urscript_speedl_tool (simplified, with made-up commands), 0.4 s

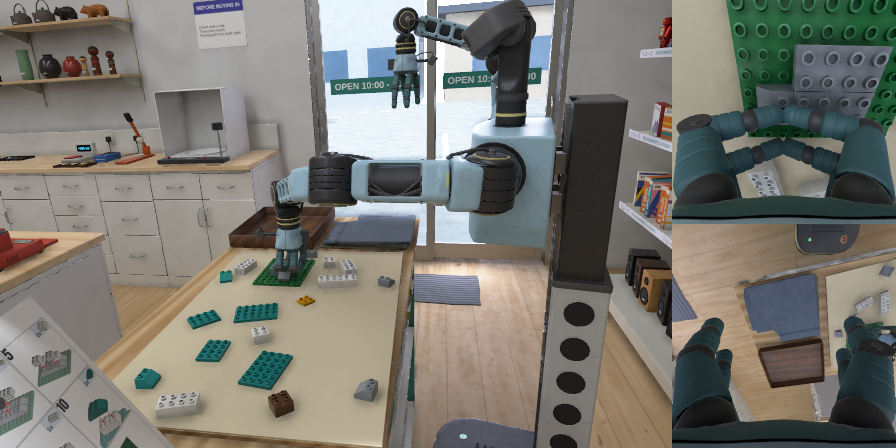R 204 92 1403, 0 100 0, -39 0 -92, 112, tips 19 -66 131, 19 66 131, -19 66 131, -19 -66 131. L -141 491 1094, -1 100 1, 19 -1 98, 0, tips 19 6 107, 19 -8 106, -19 -6 108, -19 5 108. Base. Camera 518, -2 31 95, 100 6 0

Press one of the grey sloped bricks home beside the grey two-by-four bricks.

right: speedl(in_tool([-0.001, 0.000, 0.000, 0.00, 0.00, 0.00]), a=5)
right: rq_move(0)
right: set_thumb([0.000, 0.000, 0.000])
right: set_index([0.000, 0.000, 0.000])
right: set_middle([0.000, 0.000, 0.000])
right: set_ring([0.000, 0.000, 0.000])
left: speedl(in_tool([0.002, 0.002, -0.016, 0.00, 0.00, 0.00]), a=5)
left: rq_move(255)
left: set_thumb([0.000, 0.000, 0.000])
left: set_index([0.000, 0.000, 0.000])
left: set_middle([0.000, 0.000, 0.000])
left: set_ring([0.000, 0.000, 0.000])
set_base([0.000, 0.000, 0.000])
